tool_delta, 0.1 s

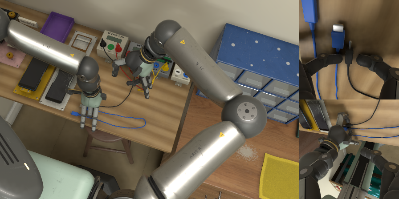R -14 913 445, -48 87 -11, 84 43 -33, 40, tips 0 -30 145, 23 103 129, 0 28 147, -23 102 129. L -127 1126 420, 0 100 -1, 18 1 98, 21, tips 0 21 129, 23 -99 132, 0 -18 128, -23 -102 129. Base. Camera 1126, 8 92 37, 100 -9 0

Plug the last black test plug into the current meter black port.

R500500500500500500499t500500500i500500499m500499500r500500500 L508500504500501500504t500501500i500496496m500497503r500501501 B500500500
